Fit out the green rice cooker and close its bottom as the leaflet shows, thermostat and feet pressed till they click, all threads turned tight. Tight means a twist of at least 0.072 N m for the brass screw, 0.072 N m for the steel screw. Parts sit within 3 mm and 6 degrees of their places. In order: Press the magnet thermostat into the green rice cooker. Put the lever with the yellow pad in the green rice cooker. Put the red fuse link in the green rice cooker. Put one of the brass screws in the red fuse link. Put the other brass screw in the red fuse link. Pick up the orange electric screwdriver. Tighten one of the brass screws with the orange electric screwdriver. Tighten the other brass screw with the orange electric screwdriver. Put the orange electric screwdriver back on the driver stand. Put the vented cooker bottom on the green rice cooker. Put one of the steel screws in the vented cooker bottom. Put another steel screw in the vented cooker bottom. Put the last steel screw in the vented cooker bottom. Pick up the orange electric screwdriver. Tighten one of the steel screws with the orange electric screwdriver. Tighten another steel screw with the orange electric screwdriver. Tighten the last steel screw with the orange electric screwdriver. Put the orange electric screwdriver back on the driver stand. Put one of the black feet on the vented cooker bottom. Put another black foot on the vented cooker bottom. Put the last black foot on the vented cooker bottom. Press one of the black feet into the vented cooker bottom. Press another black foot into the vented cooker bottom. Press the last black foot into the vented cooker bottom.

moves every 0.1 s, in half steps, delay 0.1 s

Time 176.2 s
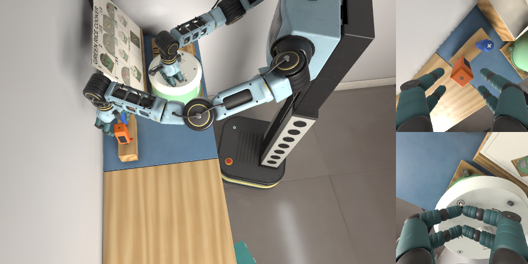C565 R477755429500600501440499580000t519493609i519508609m481506609r481494608e538704476 L431736368500600500561500579062t519539631i519461631m481461631r481539631e506685351

hold
hold
Rt500503499i500494496
hold
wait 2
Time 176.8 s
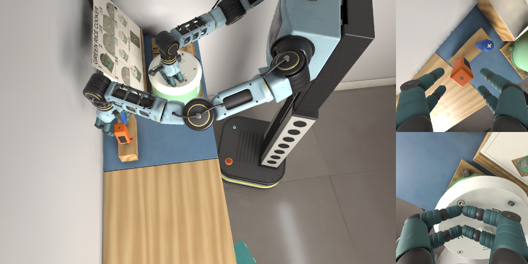C565 R477755429500600501440499580000t519493610i519508609m481506609r481494608e538704476 L431736368500600500561500579062t519539631i519461631m481461631r481539631e506685351

R505500504
R505502504
R505504504
R504504501
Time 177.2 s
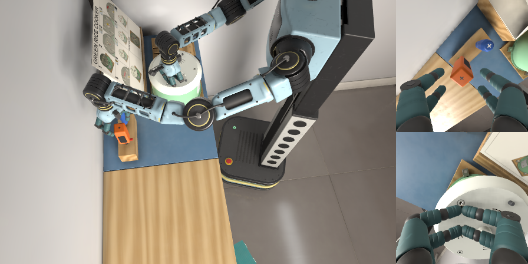C565 R478755430500600501440499580000t519492610i519507609m481506609r481494608e538704476 L431736368500600500561500579062t519539631i519461631m481461631r481539631e506685351

R504504501
R503504500
R503504502
R503498502i500496498
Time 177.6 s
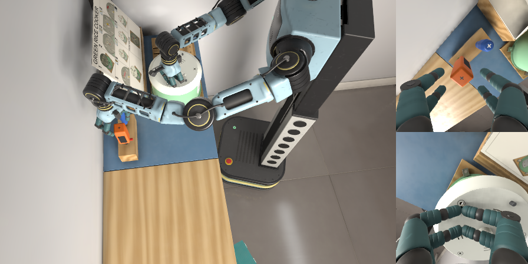C565 R478756429500600501440499580000t519492610i519507608m481506609r481494608e539705476 L431736368500600500561500579062t519539631i519461631m481461631r481539631e506685351

hold
hold
hold
hold
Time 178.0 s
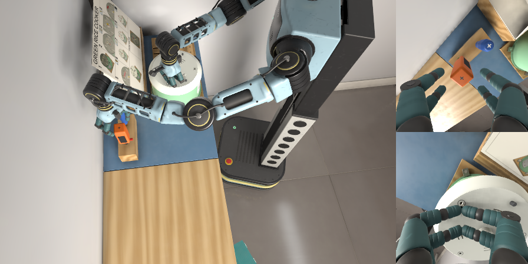C565 R478756429500600501440499580000t519492610i519507608m481506609r481494608e539705476 L431736368500600500561500579062t519539631i519461631m481461631r481539631e506685351

hold
hold
hold
R502496501
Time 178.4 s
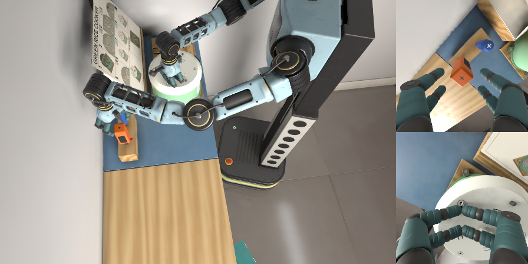C565 R478756429500600501440499580000t519492610i519507609m481506609r481494608e539705476 L431736368500600500561500579062t519539631i519461631m481461631r481539631e506685351

R502494501
R503492502
R503494502
Rt500504497i500496498
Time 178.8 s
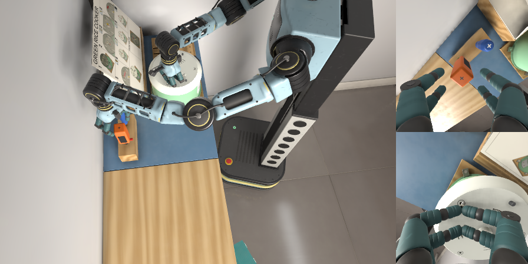C565 R478755429500600501440499580000t519492610i519507609m481506609r481494608e538704476 L431736368500600500561500579062t519539631i519461631m481461631r481539631e506685351

hold
hold
hold
hold
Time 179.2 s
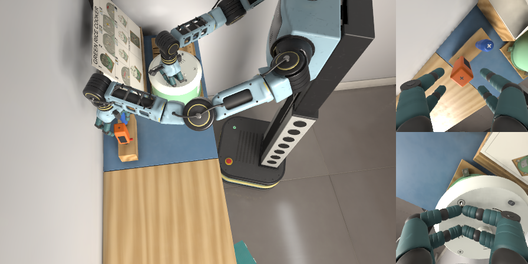C565 R478755430500600501440499580000t519493610i519508609m481506609r481494608e538704476 L431736368500600500561500579062t519539631i519461631m481461631r481539631e506685351

hold
hold
hold
R504498501
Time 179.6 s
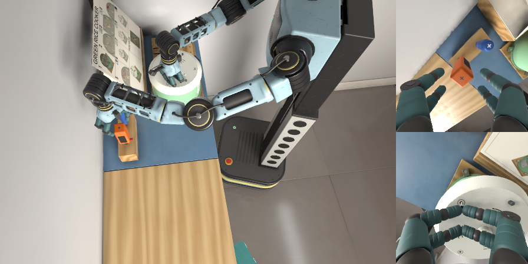C565 R478755429500600501440499580000t519493610i519508610m481506609r481494608e538704476 L431736368500600500561500579062t519539631i519461631m481461631r481539631e506685351

hold
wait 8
R505500504
R505502504
R505504504
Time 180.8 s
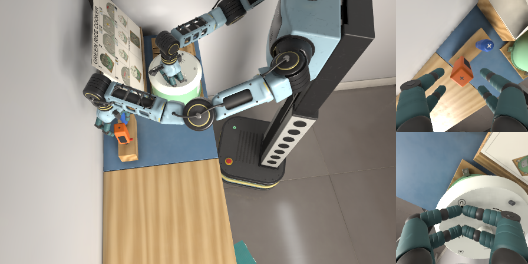C565 R478755429500600501440499580000t519493610i519508610m481506609r481494608e539705476 L431736368500600500561500579062t519539631i519461631m481461631r481539631e506685351

R503504502
R503504502
R502504501
R503504502
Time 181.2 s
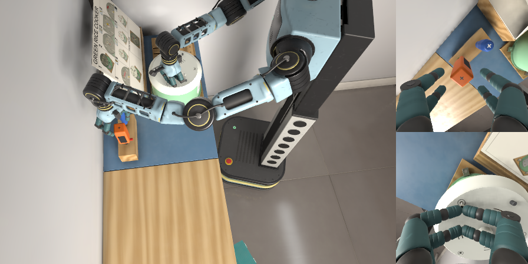C565 R478756430500600501440499580000t519493610i519508610m481506609r481494608e539705476 L431736368500600500561500579062t519539631i519461631m481461631r481539631e506685351

R503504502
R503504502
hold
R502502501
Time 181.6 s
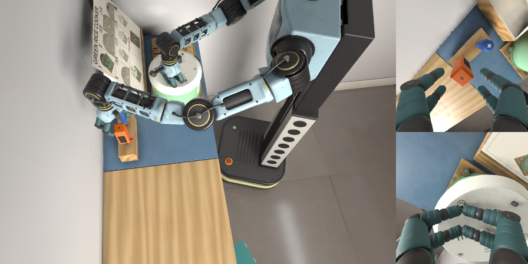C565 R478757430500600501440499580000t519493610i519508610m481506609r481494608e539705476 L431736368500600500561500579062t519539631i519461631m481461631r481539631e506685351

R502504501
hold
R503504502
hold
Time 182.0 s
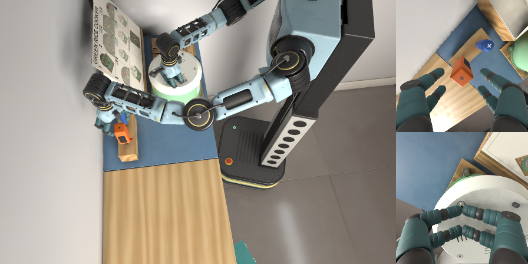C565 R478758430500600501440499580000t519493610i519508610m481506609r481494608e539705476 L431736368500600500561500579062t519539631i519461631m481461631r481539631e506685351

R503502502
hold
R503500502
hold
hold
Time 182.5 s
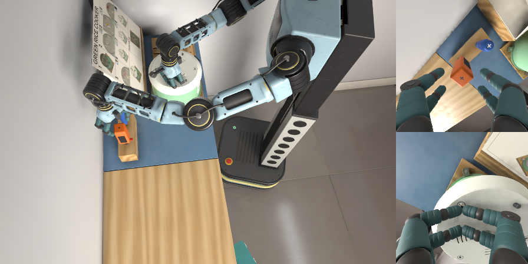C565 R478758430500600501440499580000t519493610i519508610m481506609r481494608e539705476 L431736368500600500561500579062t519539631i519461631m481461631r481539631e506685351

hold
Rt500502499i500497499m500498499r500502499
Rt500501500i500501500m500499500r500499500
Rt500498500i500502500m500502500r500498500
Rt500495500i500505500m500505500r500496500
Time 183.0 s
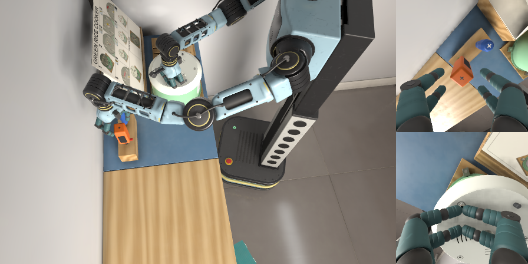C565 R478758430500600501440499580000t519493610i519508610m481506609r481493609e539705476 L431736368500600500561500579062t519539631i519461631m481461631r481539631e506685351

Rt500492500i500507500m500508500r500494500
Rt500494499r500494500
Ri500503499
hold
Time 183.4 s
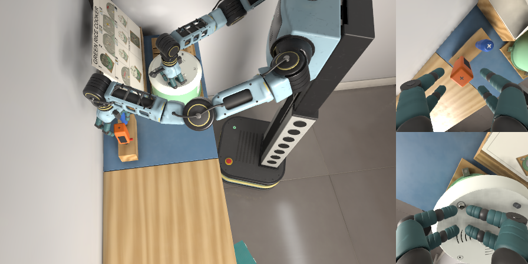C565 R478758430500600501440499580012t519486609i519514610m481513609r481487609e539705476 L431736368500600500561500579062t519539631i519461631m481461631r481539631e506685351

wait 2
R503482502
R504466508500502500500
R511456535500506500500
R520460568500510500500r500499500
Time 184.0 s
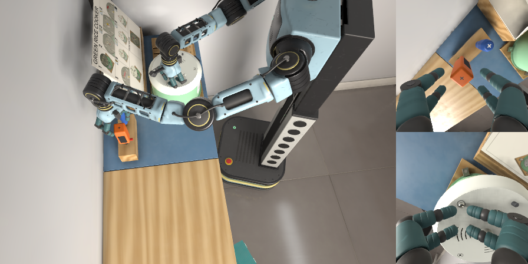C565 R478756430500600501440499580013t519485609i519515609m481514609r481486609e539705477 L431736368500600500561500579062t519539631i519461631m481461631r481539631e506685351

R529474603498516499500
R534488623498518499500
R536498637500520500500
R538504641500522500500i500501500m500501500e547532598
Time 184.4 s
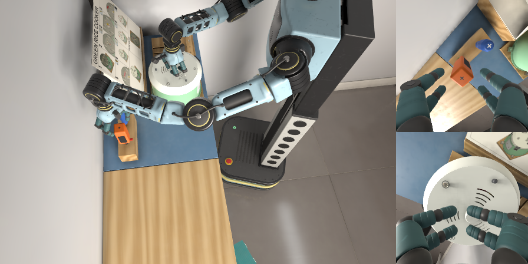C565 R481751442500600500445500584013t519485609i519515609m481514609r481485609e542710487 L431736368500600500561500579062t519539631i519461631m481461631r481539631e506685351

R538506641501522498500e550526598
R538508641501522498500e554518593
R538512641501522498500
R537518640501522498500t500499500
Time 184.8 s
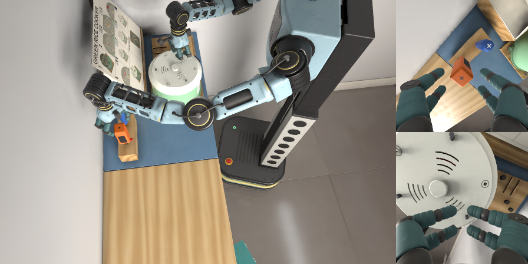C565 R486752464500600499455500590014t519485609i519515609m481515609r481485609e551715503 L431736368500600500561500579062t519539631i519461631m481461631r481539631e506685351

R537532636501522498500
R537546630501522498500
R534566621500520500500
R529580613502520501500m500501500r500499500
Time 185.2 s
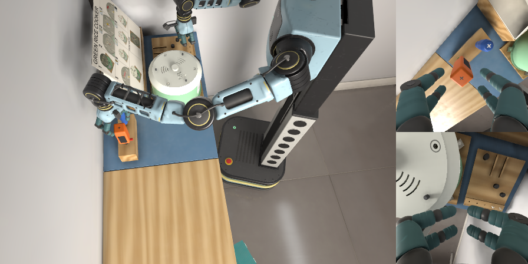C565 R492757485500600499466501594015t519484609i519516609m481515609r481485609e561717515 L431736369500600500561500579062t519539631i519461631m481461631r481539631e506685351

R527592606502518501500
R528596602502518501500
R529600600500518500500
R528600597502518501500
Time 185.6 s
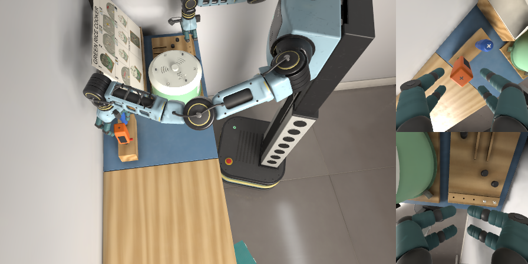C565 R496770502500600499476501597015t519484609i519516609m481516609r481484609e570718521 L431736369500600500561500579062t519539631i519461631m481461631r481539631e506685351

R524602589502516501500e521500512
R521600577502514501500
R517590552
R512572528
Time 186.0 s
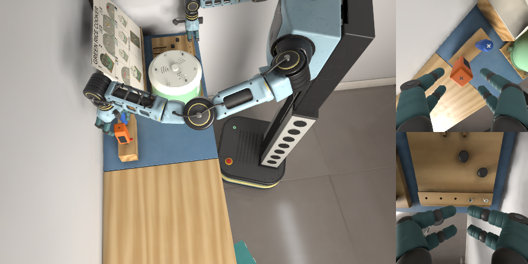C565 R499786517500600499485501599015t519484609i519516609m481516609r481484609e575719524 L431736369500600500561500579062t519539631i519461631m481461631r481539631e506685351

R506546509
hold
hold
hold
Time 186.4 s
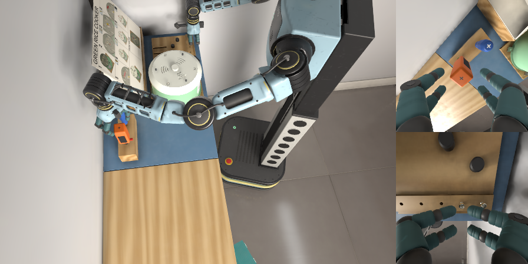C565 R500795520500600499487501599015t519484609i519516609m481516609r481484609e574719522 L431736369500600500561500579062t519539631i519461631m481461631r481539631e506685351

hold
hold
hold
hold
R501500498
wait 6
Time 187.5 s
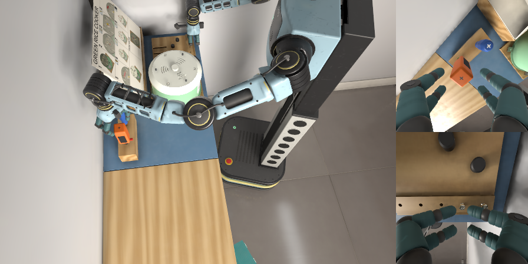C565 R500796520500600500487500599015t519484609i519516609m481516609r481484609e574720522 L431736369500600500561500579062t519539631i519461631m481461631r481539631e506685351

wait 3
Rt500505500i500495500m500495500r500505500
hold
Rt500505500i500495500m500495500r500505500
Rt500505500i500495500m500495500r500505500
Rt500505500i500495500m500495500r500505500
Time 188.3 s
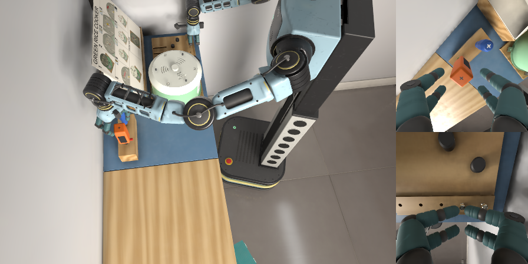C565 R500796520500600500487500599005t519489609i519511609m481512609r481489609e574720522 L431736369500600500561500579062t519539631i519461631m481461631r481539631e506685351

Rt500505500i500495500m500495500r500505500
Rt500501500i500499500m500495500r500505500
Rt500501499i500498499m500499499r500501499
Rt500502498i500496497m500498497r500502497
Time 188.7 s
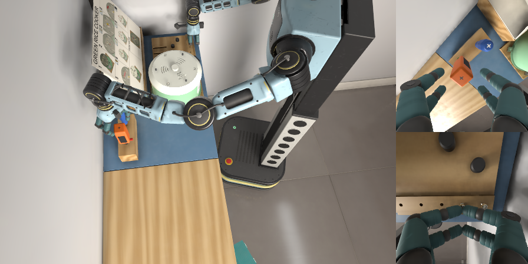C565 R500796520500600500487500599000t519493609i519508610m481507610r481493610e574720522 L431736369500600500561500579062t519539631i519461631m481461631r481539631e506685351

hold
Rt500503498i500495497m500496497r500503497
Rm500497498
Rr500503499
hold
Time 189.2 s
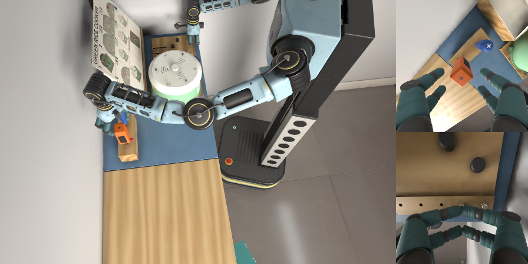C565 R500796520500600500487500599000t519493609i519508609m481506608r481494608e574720522 L431736369500600500561500579062t519539631i519461631m481461631r481539631e506685351

hold
R502492501
R501480498
R500460497
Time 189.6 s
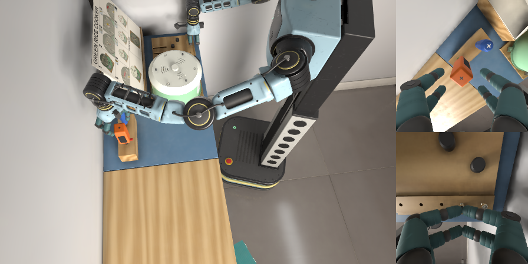C565 R500795520500600500487500599000t519493609i519508609m481506608r481494608e574720522 L431736369500600500561500579062t519539631i519461631m481461631r481539631e506685351

R497440490
R485422467500498500500
R472410440500496500500
R459402416500494500500
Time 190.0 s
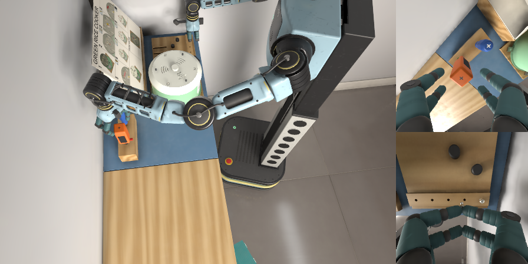C565 R499786518500600500487500599000t519493609i519508609m481506608r481494608e575719524 L431736369500600500561500579062t519539631i519461631m481461631r481539631e506685351

R453400404500492500500
R451398400500492500500
R451396398498492499500
R451398398498492499500e420480457
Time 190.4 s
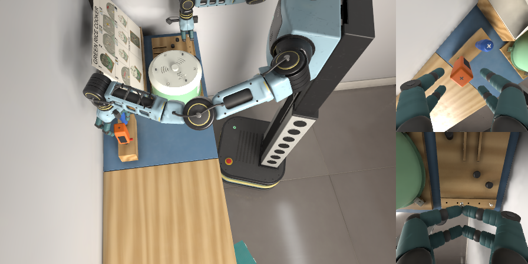C565 R491771503499600500483500599000t519493609i519508609m481506608r481494608e568718520 L431736369500600500561500579062t519539631i519461631m481461631r481539631e506685351

R450402395500490500500e416476452
R447414390500490500500e413470442
R444428383500488500500
R442448379500488500500
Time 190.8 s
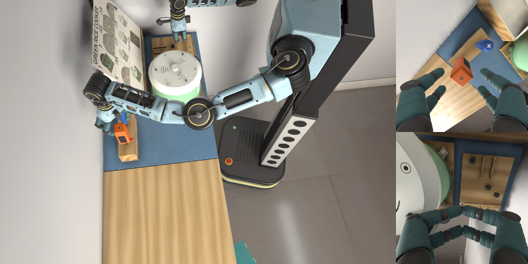C565 R483756486500600500478500598000t519493609i519508609m481506608r481494608e556716513 L431736369500600500561500579062t519539631i519461631m481461631r481539631e506685351

R444468383500486500500
R457496409
R473520441500492500500
R488526472
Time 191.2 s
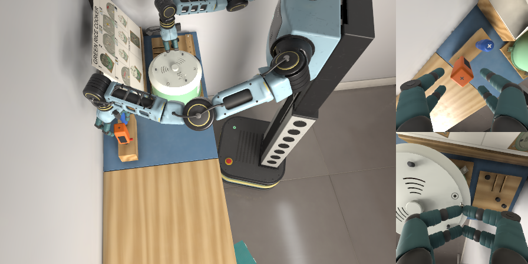C565 R474752469501600500472500596000t519493609i519508609m481506608r481494608e544710500 L431736368500600500561500579062t519539631i519461631m481461631r481539631e506685351

R497518490499498502500
hold
hold
hold
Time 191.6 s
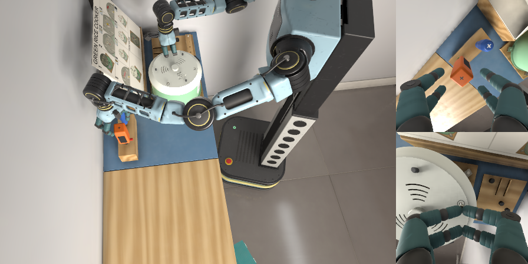C565 R473755467501600500471500596000t519493609i519508609m481506608r481494608e543710497 L431736369500600500561500579062t519539631i519461631m481461631r481539631e506685351

hold
hold
hold
hold
R505498504
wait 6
R503500502
R504502501
hold
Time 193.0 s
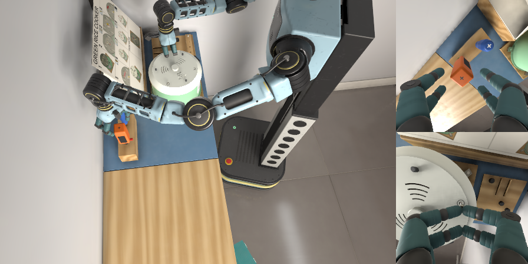C565 R473755467500600500471500596000t519493609i519508609m481506608r481494608e543710498 L431736368500600500561500579062t519539631i519461631m481461631r481539631e506685351

hold
hold
R503498502
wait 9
R503502502
hold
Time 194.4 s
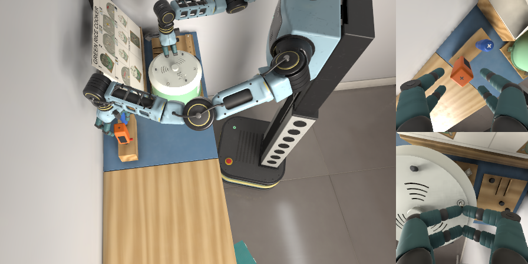C565 R474755467500600500471500596000t519493609i519508609m481506608r481494608e543710498 L431736368500600500561500579062t519539631i519461631m481461631r481539631e506685351

R503504502
hold
R502504501
R503504500
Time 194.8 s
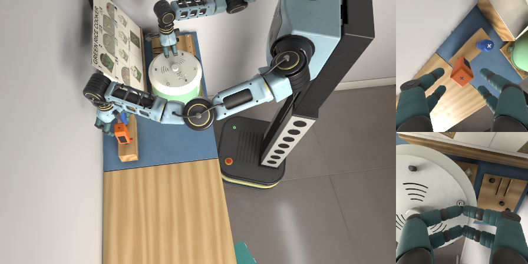C565 R474756467500600500471500596000t519493609i519508609m481506608r481494608e544710498 L431736368500600500561500579062t519539631i519461631m481461631r481539631e506685351

R503504500
R503498502
R503498502
hold
